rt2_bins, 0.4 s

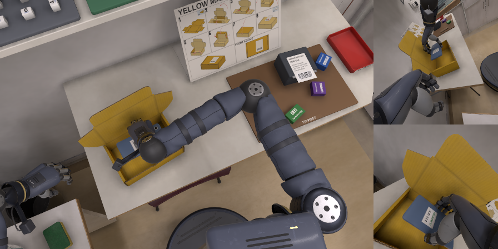R 508 66 985, 0 0 -100, 100 1 0, 69, tips 15 5 125, 21 88 125, 4 88 126, -12 87 121, -28 85 109. L 486 340 1027, 0 -1 -100, -31 95 -1, 31, tips 15 -24 124, 21 -70 126, 4 -69 125, -13 -70 122, -28 -72 109. Base. Camera 173 81 1945, 31 -18 -94, -49 -87 0

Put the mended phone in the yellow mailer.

0 128 134 110 127 129 127 111 129 128 128 128 128 128 128 128 128 128 128 128 128 128 128 128 128 128 128 128 128 173 128 128 128 128 128 128 128 128 128 128 128 128 128 128 128 128 128 128
